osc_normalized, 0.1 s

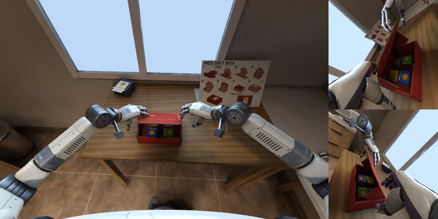R 501 -115 183, 17 29 -94, 54 77 34, 54, tips 15 12 125, 21 79 125, 4 82 125, -12 82 122, -27 84 109. L 528 137 136, 22 -9 -97, -61 76 -21, 96, tips 15 13 123, 21 -110 122, 4 -106 125, -13 -106 121, -27 -101 104. Base. Head 0 50. Camera 126 0 709, 64 0 -76, 0 -100 0

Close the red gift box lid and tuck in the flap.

[-0.051, 0.010, 0.070, -0.112, 0.055, 0.021, -0.13, 0.000, 0.000, 0.000, 0.000, 0.000, 0.000, 0.000, 0.000, 0.000, 0.000, 0.000, 0.000, 0.000, 0.000, 0.000, -0.007, 0.003, 0.030, 0.154, 0.050, 0.019, -1.00, 0.000, 0.000, 0.000, -0.003, 0.009, 0.002, 0.000, 0.000, 0.000, 0.000, 0.000, 0.000, 0.000, 0.000, 0.000, 0.000, 0.000, 0.000, 0.000, 0.000]
